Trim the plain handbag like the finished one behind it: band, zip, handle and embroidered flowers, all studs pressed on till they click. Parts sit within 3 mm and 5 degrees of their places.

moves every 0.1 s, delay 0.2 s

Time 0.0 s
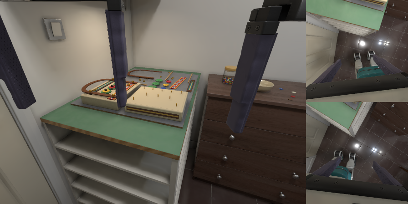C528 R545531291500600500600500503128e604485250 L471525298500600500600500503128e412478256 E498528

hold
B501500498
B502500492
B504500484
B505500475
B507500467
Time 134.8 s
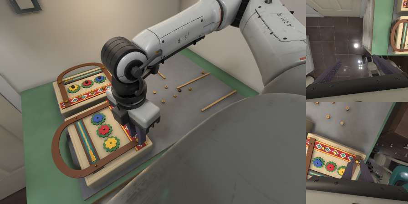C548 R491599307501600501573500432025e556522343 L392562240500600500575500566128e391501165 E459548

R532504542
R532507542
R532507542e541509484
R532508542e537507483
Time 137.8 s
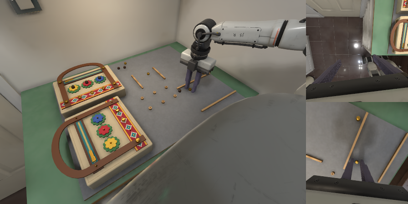C548 R544619376500600500573500432025e598535326 L392563240500600500575500566128e390502165 E459548

R500500500500500500474
hold
hold
hold
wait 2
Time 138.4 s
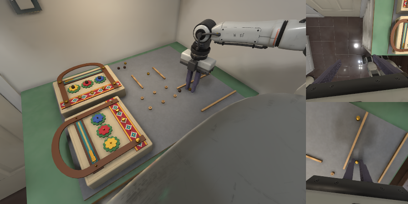C548 R544619376500600500573500432013e598535326 L392562240500600500575500566128e390502165 E459548

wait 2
R499491500
R496483497
R485482483
R473485470
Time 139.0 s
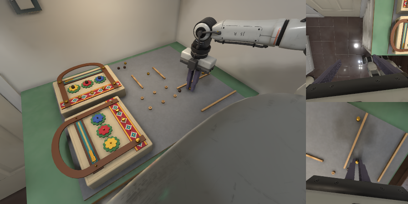C548 R544615376500600500573500432012e598535326 L392562240500600500575500566128e390502165 E459548

R467487463
R465489461
R464490461e488494508
R465491461e485491510
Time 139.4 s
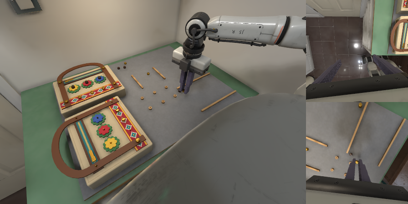C548 R530609361501600501573500432012e597534327 L392562240500600500575500566128e390502165 E459548

R465490461
R465490461
R465490461
R465491461
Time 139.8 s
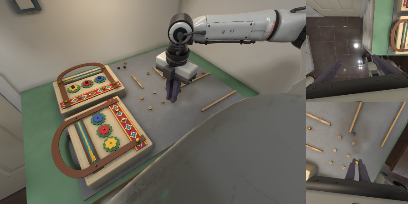C548 R514604344501600501573500432012e588530333 L392562240500600500575500566128e390501165 E459548

R464490461
R464490461e460486514
R464491461e457486512
R465493461e453487509
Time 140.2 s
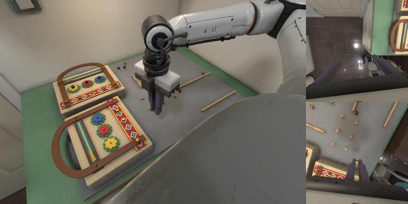C548 R499600327501600500573500432012e572526340 L392562240500600500575500566128e390501165 E459548

R465496461e450489506
R464498461
R464499460
R464499460
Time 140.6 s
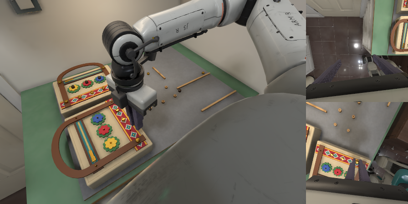C548 R483598310501600500573499432012e549520343 L392562240500600500575500566128e390501165 E459548

R464499461
R464500462e450495487
R469503466e456496485
R476505473500500501500
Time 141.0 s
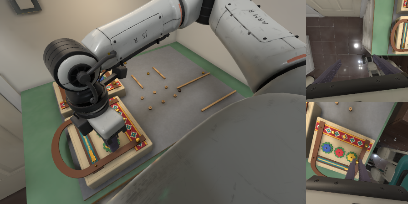C548 R467598293501600500573499432012e525518339 L392562240500600500575500566128e390501165 E459548

R486507485
R495507495
R499505500
hold
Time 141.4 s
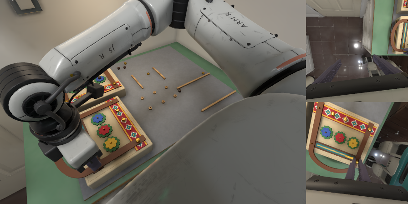C548 R460601285500600500573500432012e515519335 L392563240500600500575500566128e390502165 E459548

hold
hold
R501500500
hold
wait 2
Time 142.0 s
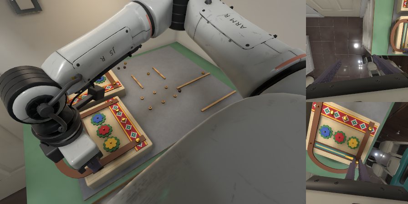C548 R460601285500600500573500432012e515520335 L392563240500600500575500566128e390502165 E459548

R500501500
R500502501499500500500
R500504501
R501504500
R500505500
R500505500
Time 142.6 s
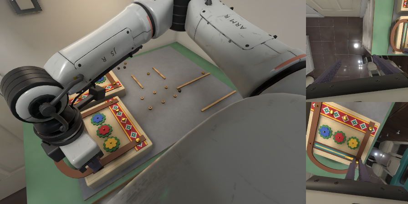C548 R460602285500600499573499432012e515521335 L392563240500600500575500566128e390502165 E459548

hold
R500501500
hold
hold
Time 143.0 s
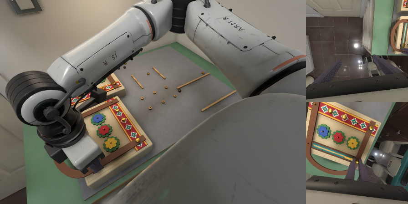C548 R460604285500600499573499432012e515521335 L392563240500600500575500566128e390502165 E459548

R500504500
R500508500
R500511500
R500515500
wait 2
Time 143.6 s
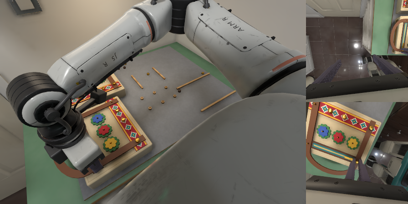C548 R460604285500600500573500432013e514522336 L392563240500600500575500566128e390502166 E459548

hold
R500507500
R500502500499500499510
R500500500
hold
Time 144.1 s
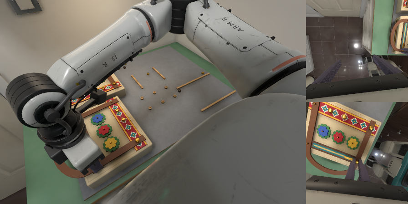C548 R460604285500600500573500432012e514522335 L392563240500600500575500566128e390502165 E459548

hold
hold
hold
R500499500
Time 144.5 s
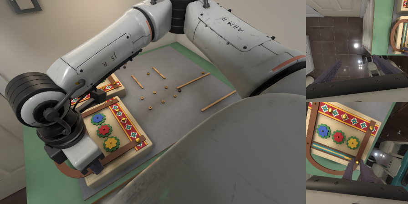C548 R460604285500600499573499432022e515522335 L392562240500600500575500566128e390502165 E459548

R501492501
R502485505500501500503
R506486522500506501500
R510491540500510501500
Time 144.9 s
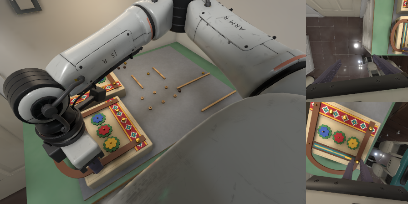C548 R461601286500600499573499432022e516520336 L392563240500600500575500566128e390502165 E459548

R513496549499512501500
R514499551499513501500
R515500551499513501500e540502508
R514500551500512501500
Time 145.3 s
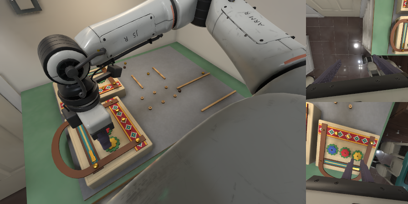C548 R466598305498600498560500420025e533521341 L392563240500600500575500566128e390502165 E459548

R513500551500512501500
R514501551500513501500
R514501551500513501500
R514502551500513501500
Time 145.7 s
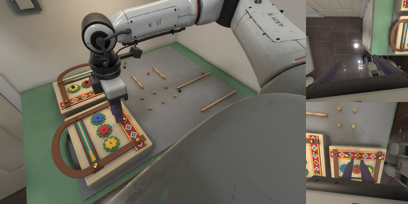C548 R472598328496600497544499410025e549523343 L392562240500600500575500566128e390502165 E459548

R514504551500513501500
R514506551500512501500
R513507551501512501500e511503499
R513508551501513501500e508502499
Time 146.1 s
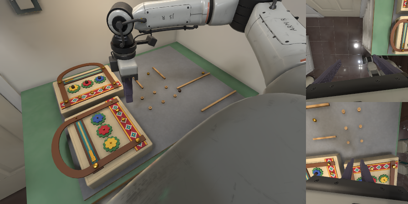C548 R479600350493600497526499403025e558526343 L392562240500600500575500566128e390502165 E459548

R513508551501513501500
R514509550501512501500
R513509550501512502500
R513509551501513502500
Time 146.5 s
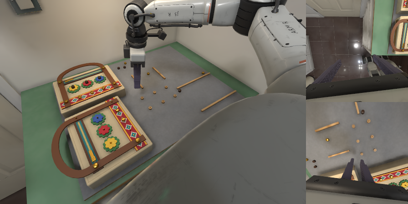C548 R485603373492600499507499400025e559528343 L392562240500600500575500566128e390502165 E459548

R513509551501513501500
R513508550501512501500
R511508546501511501500
R509509539501510501500
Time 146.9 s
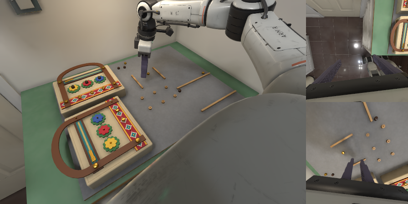C548 R492607395489599501487499401025e554531344 L392562240500600500575500566128e390502165 E459548

R505511524501506501500
R501511511
R500507504
R499503501
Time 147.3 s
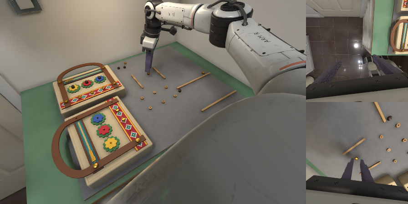C548 R495612406488599502478499402025e546535344 L392562240500600500575500566128e390502165 E459548

hold
hold
hold
R500500500
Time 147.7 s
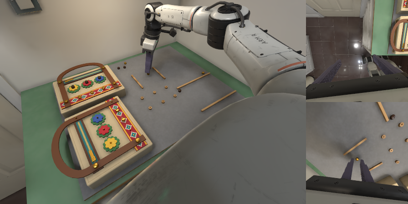C548 R494612406488599502478500402025e545536344 L392562240500600500575500566128e390501165 E459548

hold
R500500500500501500500
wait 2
R500504499
R500509499
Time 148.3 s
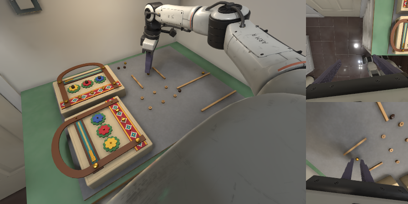C548 R494612406488599503477500403025e546536344 L392562240500600500575500566128e390501165 E459548

R500512500
R500511500
R500508499
R500505500
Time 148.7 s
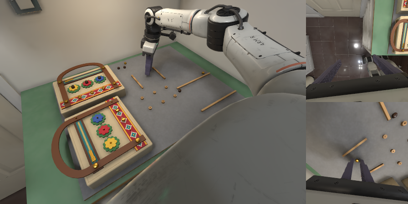C548 R494617406488599502477500403025e545538344 L392562240500600500575500566128e390501165 E459548

hold
hold
R500500500500500500474
hold
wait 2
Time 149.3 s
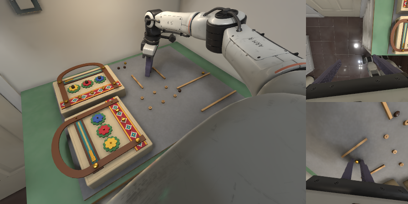C548 R494618406488599502477500403025e545539344 L392562240500600500575500566128e390501165 E459548

hold
hold
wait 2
R500492500
R498484497
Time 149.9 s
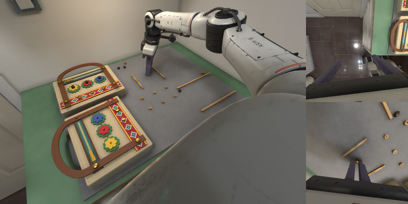C548 R494618406488599502477500403012e545539344 L392562240500600500575500566128e390501165 E459548

R491479483
R484479468
R480480460e516482500
R478482458
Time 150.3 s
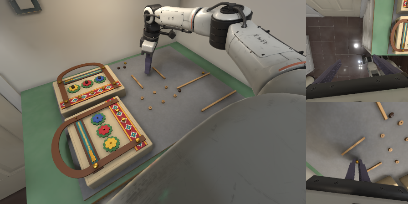C548 R492611401488599503477500403012e551533344 L392562240500600500575500566128e390501165 E459548

R477483457
R477484457
R477484457
R476485457
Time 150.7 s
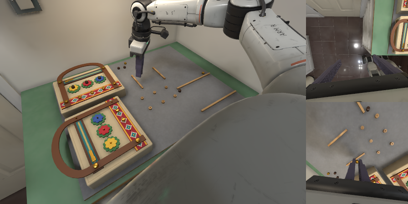C548 R482603383488599503477500403012e554528343 L392562240500600500575500566128e390502165 E459548

R476489456
R476493455e488490499
R476497455
R476500457
